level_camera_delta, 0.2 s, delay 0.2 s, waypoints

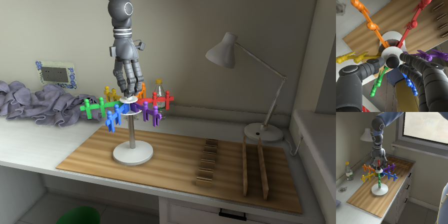R -148 273 807, 0 100 0, 64 0 -77, 33, tips 0 -28 177, 15 27 178, -15 27 178. Base. Camera 558, -1 41 91, 100 1 0

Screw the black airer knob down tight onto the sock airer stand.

R500500500500451500500t500501500m500499500 B500500500
